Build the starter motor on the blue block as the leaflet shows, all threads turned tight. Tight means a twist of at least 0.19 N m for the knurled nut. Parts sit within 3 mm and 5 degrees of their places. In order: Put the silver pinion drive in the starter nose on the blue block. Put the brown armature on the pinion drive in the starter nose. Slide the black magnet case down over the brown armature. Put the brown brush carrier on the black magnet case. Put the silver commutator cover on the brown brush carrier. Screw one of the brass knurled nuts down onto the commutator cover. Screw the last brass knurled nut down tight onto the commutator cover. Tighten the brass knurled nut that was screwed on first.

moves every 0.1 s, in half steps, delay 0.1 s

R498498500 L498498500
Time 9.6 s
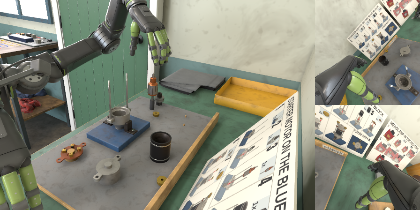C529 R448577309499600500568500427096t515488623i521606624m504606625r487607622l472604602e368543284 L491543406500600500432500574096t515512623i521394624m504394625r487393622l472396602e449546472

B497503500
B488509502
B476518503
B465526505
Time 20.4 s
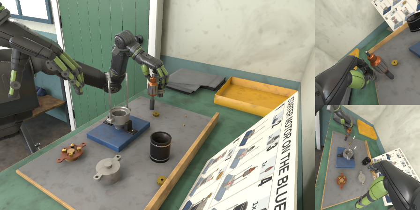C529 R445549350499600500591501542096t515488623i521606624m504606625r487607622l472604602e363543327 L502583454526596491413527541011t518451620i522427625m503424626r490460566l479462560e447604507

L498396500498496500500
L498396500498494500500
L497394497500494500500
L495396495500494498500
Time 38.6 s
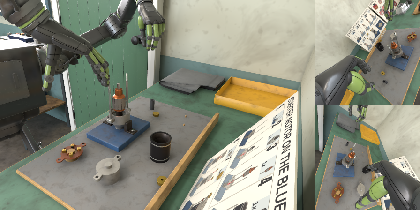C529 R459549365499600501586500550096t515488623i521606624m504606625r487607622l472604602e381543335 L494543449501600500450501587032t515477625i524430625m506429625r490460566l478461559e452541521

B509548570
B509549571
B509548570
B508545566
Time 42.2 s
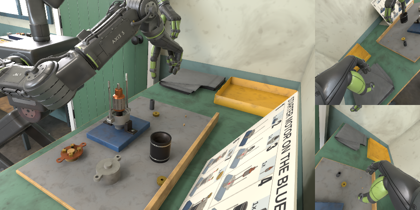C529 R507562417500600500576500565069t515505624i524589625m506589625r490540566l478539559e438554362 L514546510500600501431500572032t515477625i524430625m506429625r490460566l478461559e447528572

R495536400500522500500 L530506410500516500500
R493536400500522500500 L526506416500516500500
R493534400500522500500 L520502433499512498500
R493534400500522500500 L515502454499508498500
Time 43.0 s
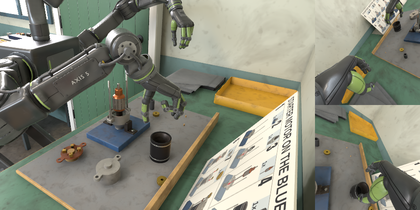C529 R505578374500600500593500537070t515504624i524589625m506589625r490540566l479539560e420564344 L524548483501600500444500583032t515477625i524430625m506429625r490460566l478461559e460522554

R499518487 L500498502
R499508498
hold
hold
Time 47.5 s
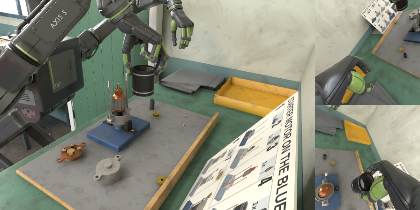C529 R491544382500600500595500530050t515514624i524579625m505579625r490543556l478542551e420548347 L524548484500600500444500583032t515477625i524430625m506429625r490460566l478461559e460523554

R451412542500504500500e498444524
R441432549e480446514
R433476556500502500500e472472495
R434520554500504500500e474506479
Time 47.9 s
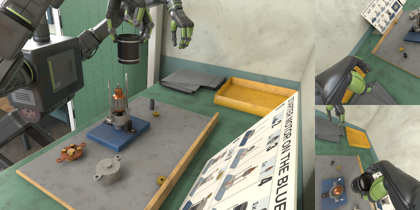C529 R480528391500600499596500528050t515514624i524579625m506580625r490543556l478542551e419536352 L524548484500600500444500583032t515477625i524430625m506429625r490460566l478461559e460523554

R457564533e478534470
R483588512
R498588501501502502500
R500572500
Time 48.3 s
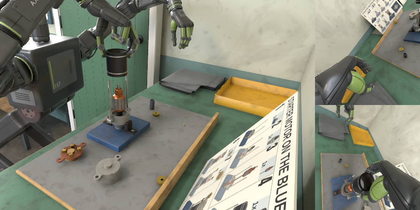C529 R473543398500600499597501526050t515514624i524579625m506580625r490543556l478542551e414542346 L524548484500600500444500583032t515477625i524430625m506429625r490460566l478461559e460523554

R498554501
R495538503
R498518501
hold
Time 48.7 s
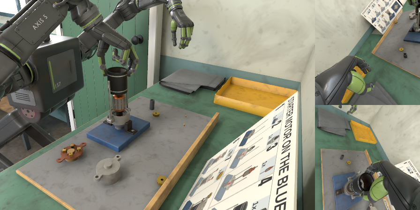C529 R472555398499600500597501525050t515514624i524579625m506579625r490543556l478542551e411549342 L524548484501600500444500583032t515477625i524430625m506429625r490460566l478461559e460523554

hold
hold
hold
R500498502499500498500
R500506502
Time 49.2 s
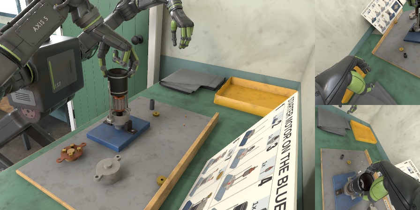C529 R473555398499600500597501525050t515514624i524579625m506579625r490543556l478542551e411550342 L524548484501600500444500583032t515477625i524430625m506429625r490460566l478461559e460523554

R498516501
R498522500
R498524500
R498524500
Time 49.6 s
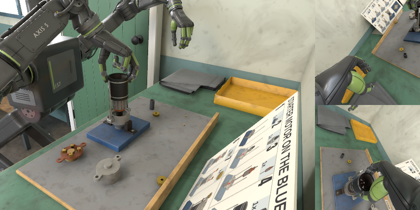C529 R473560398500600499597500525050t515514624i524579625m506580625r490543556l478542551e410552341 L524548484501600500444500583032t515477625i524430625m506429625r490460566l478461559e460523554

R498524501
R498524501t503524495
R498524501
R498524501e489508493
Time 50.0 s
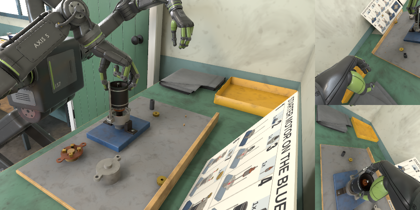C529 R473566398500600499597500525050t515514624i524579625m506579625r490543556l478542551e409555340 L524548484501600500444500583032t515477625i524430625m506429625r490460566l478461559e460523554

R498524501
R498520500t501524496m500489498
R498518501
R498510501
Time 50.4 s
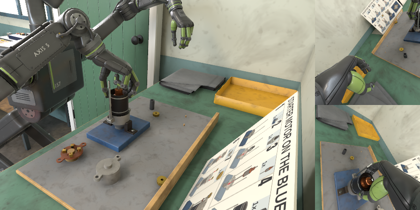C529 R473572398500600499597500525050t516514624i524579625m506579625r490543556l478542551e407557338 L524548484501600500444500583032t515477625i524430625m506429625r490460566l478461559e460523554

hold
Rt500522496
hold
R498500500t500517497i499492499m500492498
Rt500506500i500497500m500497500
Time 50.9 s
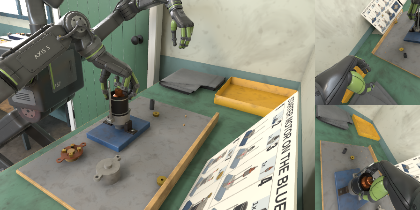C529 R473573398500600499597500525050t515514624i524579625m506580626r490543556l478542551e406558338 L524548484501600500444500583032t515477625i524430625m506429625r490460566l478461559e460523554

R498498500t501499500i500501500m500501500
Rt501497500i500503500m500503500
Rt500495500i500505500m500505500
Rt500493500i499507500m500507500r500500503l500498504
Rt499496500i499504500m500504500r500499504l500499503
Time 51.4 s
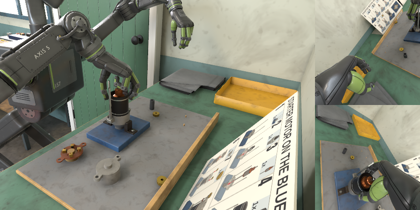C529 R473573398500600499597500525060t516510624i524584625m506584626r490543556l478542551e406558338 L524548484501600500444500583032t515477625i524430625m506429625r490460566l478461559e460523554

Rr500498507l501498506
R498494501i500499500m500499500r500499504l501500503
R498482501t500501500r500501503l500500503
R496462499r500500502l500500502
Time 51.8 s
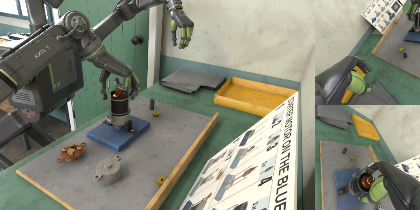C529 R473572398500600499597500525065t515507624i524587625m506587626r490541563l478540557e406558338 L524548484501600500444500583032t515477625i524430625m506429625r490460566l478461559e460523554

R487438487r500500502l501499503
R476422474l501500501
R464414461r500499501l501500501
R454420450r500499501
